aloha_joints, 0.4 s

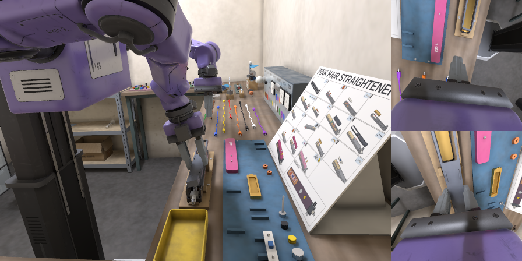R joints 95 29 60 129 37 83 -6, 354 -65 62, 24 -1 -97, 97 -2 24, 33. L joints 94 75 71 130 73 72 -60, 380 194 121, 0 -34 -94, -100 2 0, 0. Torso joints 784. Base. Camera 423 -661 348, -10 94 -32, 99 9 -7
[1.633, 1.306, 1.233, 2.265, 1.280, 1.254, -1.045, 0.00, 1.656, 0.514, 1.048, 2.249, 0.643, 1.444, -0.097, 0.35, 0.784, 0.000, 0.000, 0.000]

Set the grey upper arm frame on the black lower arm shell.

[1.634, 1.306, 1.233, 2.264, 1.280, 1.255, -1.046, 0.00, 1.652, 0.514, 1.043, 2.245, 0.638, 1.440, -0.095, 0.00, 0.784, 0.000, 0.000, 0.000]
